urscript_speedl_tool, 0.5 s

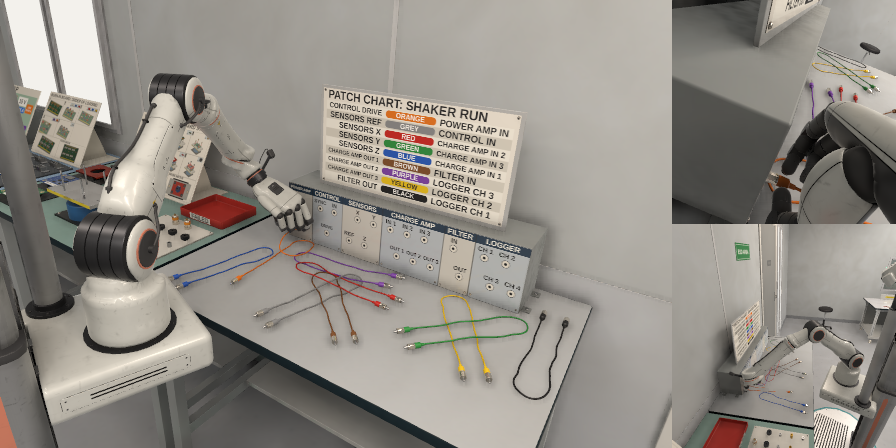R -107 664 1415, 20 96 22, 80 -3 -60, 7, tips 24 46 154, 25 87 156, 9 62 102, -14 57 88, -31 57 80. Base. Camera 705, 1 41 91, 100 -3 0

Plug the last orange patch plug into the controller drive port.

speedl(in_tool([-0.030, 0.004, -0.054, 0.01, 0.00, -0.02]), a=5)
rq_move(241)
set_thumb([0.000, 0.000, 0.000])
set_index([0.000, 0.000, 0.000])
set_middle([0.000, -0.001, 0.003])
set_ring([0.000, 0.000, 0.008])
set_little([0.001, -0.003, 0.005])
set_base([0.000, 0.000, 0.000])
